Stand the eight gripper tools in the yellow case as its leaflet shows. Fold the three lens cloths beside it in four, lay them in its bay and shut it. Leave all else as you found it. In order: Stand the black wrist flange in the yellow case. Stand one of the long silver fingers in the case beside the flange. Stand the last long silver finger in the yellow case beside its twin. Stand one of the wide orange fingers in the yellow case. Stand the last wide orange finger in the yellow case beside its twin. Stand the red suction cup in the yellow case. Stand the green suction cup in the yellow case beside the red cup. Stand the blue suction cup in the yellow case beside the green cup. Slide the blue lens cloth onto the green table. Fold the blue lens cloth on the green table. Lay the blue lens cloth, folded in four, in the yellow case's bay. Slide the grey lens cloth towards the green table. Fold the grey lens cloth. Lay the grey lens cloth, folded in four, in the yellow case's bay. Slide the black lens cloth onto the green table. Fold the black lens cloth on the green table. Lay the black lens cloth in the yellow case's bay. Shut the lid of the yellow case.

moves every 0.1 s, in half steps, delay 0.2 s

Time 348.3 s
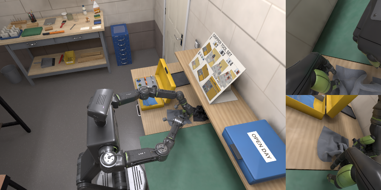C547 R549838468496600492527509596004t515533625i516562626m506544574r490541566l479539560e508774385 L575838489492600504416491554006t515468624i516439625m506456575r490460566l479461559e487772495

R498498510 Le513502459
hold
hold
hold
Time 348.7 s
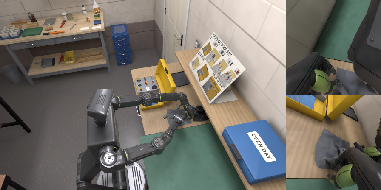C547 R549839472497600491525509596004t515533625i516562626m506544574r490541566l479539560e506775390 L577839488493600504417492556006t515468624i516439625m506456575r490460566l479461559e490773486

hold
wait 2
R496496493
hold
hold
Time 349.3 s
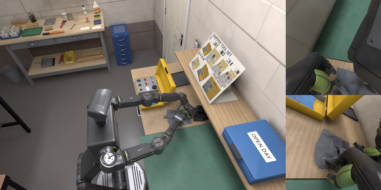C547 R549839472498600492525509596004t515533625i516562626m506544574r490541566l479539560e506775390 L577839489493600505417492555006t515468624i516439625m506456575r490460566l479461559e490772486

hold
R497502497 L492500497
R497514497e497512506 L492512497e500516497
R497528497e499526504 L493526496e500532497
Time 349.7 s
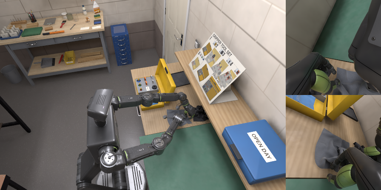C547 R549839472498600492525509596004t515533625i516562626m506544574r490541566l479539560e506775390 L577839489493600505417492555006t515468624i516439625m506456575r490460566l479461559e490773486

R499532496e500536503 L493534496e500540500
R497524497e499532504 L493524496e500532500
R497510497e499518504 L494508497e500516500
Le501504499
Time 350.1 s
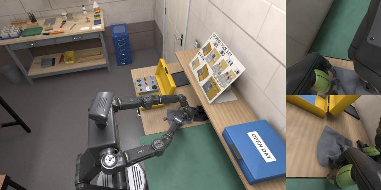C547 R550846472498600492525509596004t515533625i516562626m506544574r490541566l479539560e506781390 L577846489493600505417491555006t515468624i516439625m506456575r490460566l479461559e490780486

hold
hold
hold
R496498499500498500500 Le496500507
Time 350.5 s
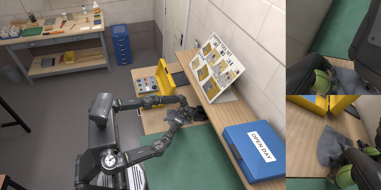C547 R550846472498600492525509596004t515533625i516562626m506544574r490541566l479539560e507781390 L577846489493600505417492555006t515468624i516439625m506456575r490460566l479461559e490780486

R494498500 L492498497
R493496504 L492498497499500499500e493504518
R493496507499500499500 Le491506520
R493496510497500500500 L494498497500500497500
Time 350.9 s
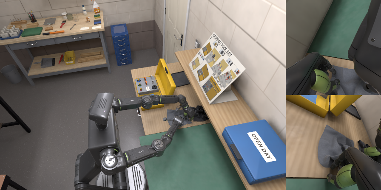C547 R549846473498600491524509597004t515533625i516562626m506544574r490541566l479539560e506781391 L577846488493600504417492555006t515468624i516439625m506456575r490460566l479461559e489780488

R493496510i500499500 L493500496500502497500
R493502504 L493504496
R494508500 L493508496499500499500
R499510496 L494508494
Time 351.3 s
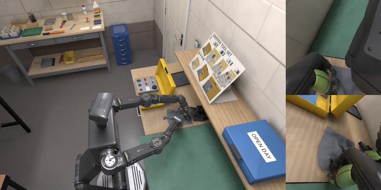C547 R548846475497599490524510597004t515533625i516561626m506544574r490541566l479539560e504781394 L577847489495600504417493556006t515468624i516439625m506456575r490460566l479461559e488781491

R497508497 L494506497e509504469
R496504499 L493504496
R497502497
L492500497i499499501
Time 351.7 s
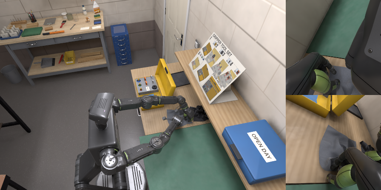C547 R548848475497599490524510597004t515533625i516560626m506544574r490541566l479539560e503782396 L577849488495600503417494556005t515468624i516439625m506456575r490460566l479461559e489782487

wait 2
L493502498i499498500
Ri500500499
R494502494
R493502493
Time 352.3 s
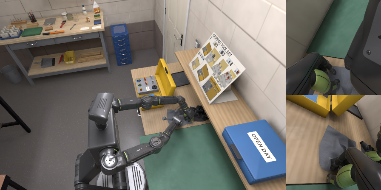C547 R548848475498600490524510597004t515533625i516560625m506544574r490541566l479539560e503783396 L577849488495600503417495556005t515468624i515439625m506456575r490460566l479461559e489782488

R493502490 Li499497501
R490502490 L493502496
R487502487
R483502486i499501501 L493502496
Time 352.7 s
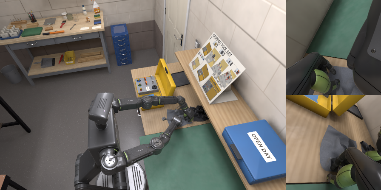C547 R547849474498600490524510597004t515533625i516560625m506544574r490541566l479539560e504783393 L577849488495600503417495556005t515468624i515439625m506456575r490460566l479461559e489782488

R483502486 L493502493
R485502484 Li499496501
R482504484
R482504484i500499500 L493502493
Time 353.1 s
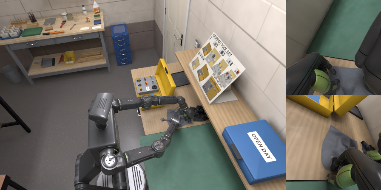C547 R545848472498600491524509597005t515533625i515561626m506544574r490541566l479539560e507782388 L577849488495600503417494556005t515468624i515439625m506456575r490460566l479461559e489782489

R482504484
R480504486e504512482 L493502493
R482504487i500499500e503514486 L493502493
R482504487i500499500 L493502493
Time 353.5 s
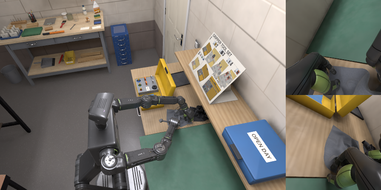C547 R541848470498600491524509597004t515533625i515561626m506544574r490541566l479539560e509783383 L577849487495600503417495556006t515468624i515439626m506456575r490460566l479461559e488782491

R480504488 L493502493
R480504488i500499500e502510490 L494502491i499496500
R482504490i500499500e499516490 L493502490
R482504490e499514490
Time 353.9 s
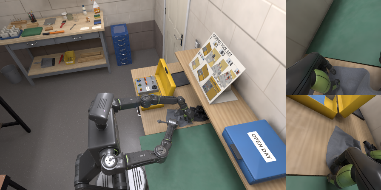C547 R538848468498600491524509597004t515533625i515560626m506544574r490541566l479539560e510783379 L577849486495600503417494556006t515468624i515438625m506456575r490460566l479461559e488783492

R479504490e502510493 L493502493
R479504490 L493502493i499497501
R482502490 L493502493
R482502490 L493502493
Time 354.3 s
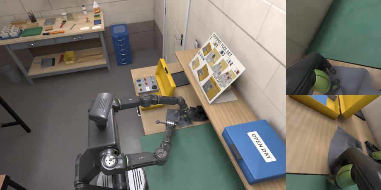C547 R535848467498600491524509597003t515533625i516559626m506544574r490541566l479539560e510785376 L576849485495600503417495556006t515468624i515437625m506456575r490460566l479461559e487783493

R483502491 L494502491
R486502491i500501500
R487502493i500501499 Li499498501
Ri500501499 L494502494
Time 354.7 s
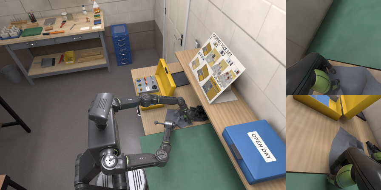C547 R532848466498600491524509597003t515533625i516559626m506544574r490541566l479539560e511785374 L576849485495600503417495556006t515468624i515437625m506456575r490460566l479461559e487783494

R494502497
hold
Ri499502501
hold
R496500496 Li500498500
R496502493 L493504493
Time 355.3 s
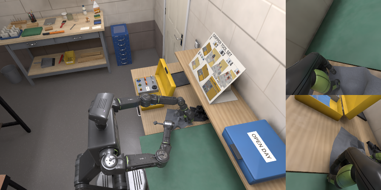C547 R531849466498600491524510596004t515533625i516559625m506544574r490541566l479539560e511785374 L576849484496600503417495556006t515468624i515438626m506456575r490460566l479461559e487783494

R496502490 L493504490501500501500
R495502486 L493502487
R493502482 L493502482
R492504477 L493502479501498501500
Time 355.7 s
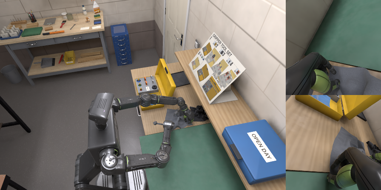C547 R530848465498600491524509597005t515533625i515562626m506544574r490541566l479539560e511785372 L576849483495600503417494556006t515468624i515438625m506456575r490460566l479461559e487783494

R490504473 L493502476
R490504473i500499500 L493502476500498500500
R490504473 L492502474499498501500
R490502473i500498500 L492502477500498503500i499497501
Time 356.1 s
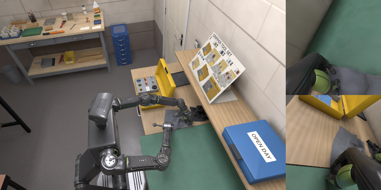C547 R529849460498600491524509597005t515533625i515562626m506544574r490541566l479539560e512785368 L576849479495600504416494554006t515468624i515439625m506456575r490460566l479461559e486783496

R492504472 L493502476501498501500
R492504472 L495502474
R490504473i500498500 L493502473501498501500
R493502473 L493502473
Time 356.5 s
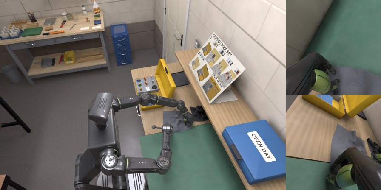C547 R527848456498600491524509597004t515533625i515560626m506544574r490541566l479539560e513785362 L575849475495600504416494553006t515468624i515439625m506456575r490460566l479461559e486782497

R493502473 L493502473
R493504473 L493502473500498500500
R492502474 L493502473
R492502474i500500499e502492482 L493502476i499497501
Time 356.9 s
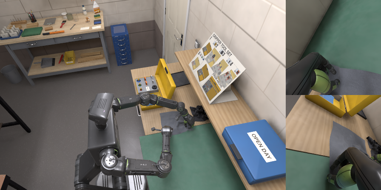C547 R526848451498600491524509597003t515533625i516559626m506544574r490541566l479539560e513785357 L574849469494600504415493552006t515468624i515438626m506456575r490460566l479461559e486782497

R492502474 L495502474
R493502473i500501500 L493504473501498501500
R493502476 L493504473
R493502476i500502501 L493504473i499497500
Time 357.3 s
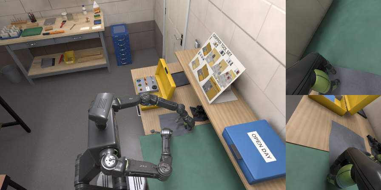C547 R525849446498600491524510597003t515533625i516559625m506544574r490541566l479539560e513784353 L574849465494600504414493551006t515468624i515438626m506456575r490460566l479461559e486781496

R493502476 L493504476499498501500
R493502476 L493504476
R492504474 L495502474501498501500
R492504474i499500500 L493502473e507492487
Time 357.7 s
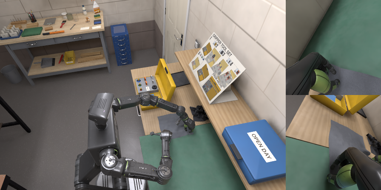C547 R524848441498600491524509597004t515533625i516561626m506544574r490541566l479539560e512784348 L573849460494600503414493550006t515468624i515438625m506456575r490460566l479461559e487781495

R492504474 L492502474
R493504476 L493502476
R495504480 L495502480500498500500
R496504484i500499499 L495502486
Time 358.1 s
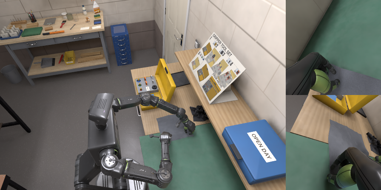C547 R522848437498600491524509597004t515533625i515561626m506544574r490541566l479539560e512784343 L573849455494600504413493549006t515468624i515438625m506456575r490460566l479461559e488780493

R497504489 L496502490
L496502493500500503500i500498500
R497502497
hold
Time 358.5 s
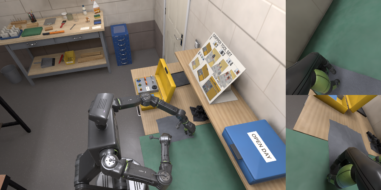C547 R522849435498600491524509597004t515533625i516560625m506544574r490541566l479539560e512784342 L573849453493600504413492548006t515468624i515438625m506456575r490460566l479461559e488779493

hold
R497490497 L496490499
R497478497t500499500i499502501 L494480500t500501500i499497501
R503468500500504500500 L493468507499496499500i499499500
R508468500501510501500t500497500i499503500 L486464517497490500500t500503500i500499500
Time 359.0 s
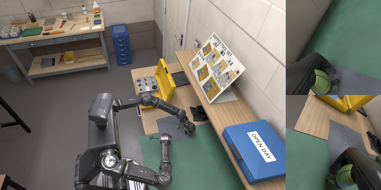C547 R522847434498600490524510596004t515533625i516561625m506544574r490541566l479539560e512783341 L573848453493600504413492548007t515468624i515436626m506456575r490460566l479461559e488778493

R514474500503520503500i500502500 L476470529494484500500
R520482500504528504500t500496500i500504500 L467480541493478501500t500504500i500497500
R523488500507530504500i500504500e499498496 L466484545493474501500e472476555
R523490497507532504500t500496500i499505500 L466484545493474501500t500504500i500496500
